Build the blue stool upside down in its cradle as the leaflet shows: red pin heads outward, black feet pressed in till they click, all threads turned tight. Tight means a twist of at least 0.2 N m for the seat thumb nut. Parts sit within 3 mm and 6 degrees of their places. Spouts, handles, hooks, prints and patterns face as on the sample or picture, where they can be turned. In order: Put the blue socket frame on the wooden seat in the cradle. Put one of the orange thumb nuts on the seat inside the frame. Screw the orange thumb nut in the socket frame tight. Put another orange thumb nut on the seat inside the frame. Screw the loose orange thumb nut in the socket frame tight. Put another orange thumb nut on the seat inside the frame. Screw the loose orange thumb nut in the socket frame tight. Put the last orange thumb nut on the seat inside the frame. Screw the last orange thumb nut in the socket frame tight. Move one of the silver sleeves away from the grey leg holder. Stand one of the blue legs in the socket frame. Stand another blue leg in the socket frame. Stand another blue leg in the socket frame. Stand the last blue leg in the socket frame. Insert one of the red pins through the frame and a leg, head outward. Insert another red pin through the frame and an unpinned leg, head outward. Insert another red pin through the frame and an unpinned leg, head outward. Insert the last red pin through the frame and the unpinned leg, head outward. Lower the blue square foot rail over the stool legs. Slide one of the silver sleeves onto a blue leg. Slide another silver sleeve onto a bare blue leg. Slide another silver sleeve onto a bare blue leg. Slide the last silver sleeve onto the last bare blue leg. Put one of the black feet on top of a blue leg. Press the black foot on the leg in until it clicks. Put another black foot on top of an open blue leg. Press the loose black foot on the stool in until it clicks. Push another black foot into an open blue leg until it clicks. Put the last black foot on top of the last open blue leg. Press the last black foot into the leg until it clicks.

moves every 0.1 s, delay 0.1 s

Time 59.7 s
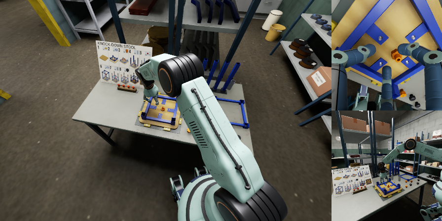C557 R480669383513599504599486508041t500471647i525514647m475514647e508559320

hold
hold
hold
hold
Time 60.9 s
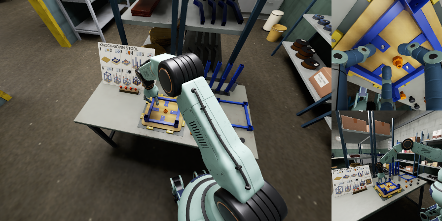C557 R482670381515599505598484512041t500471647i525514647m475514647e510556318

R534514480500487492500
R529514484500489493500
R520511490500492495500
R510506495
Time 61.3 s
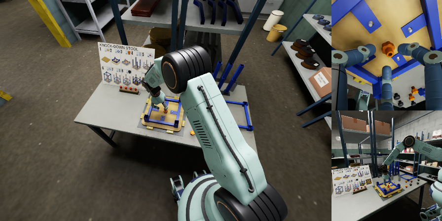C557 R495675374523597508593475528041t500471647i525514647m475514647e511552317

hold
hold
hold
R503509501499500500500
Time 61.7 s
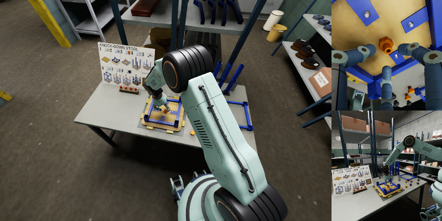C557 R496676373525597508592474530041t500471647i525514647m475514647e512552317

R505517502
R505519503
R504516502
R503510500
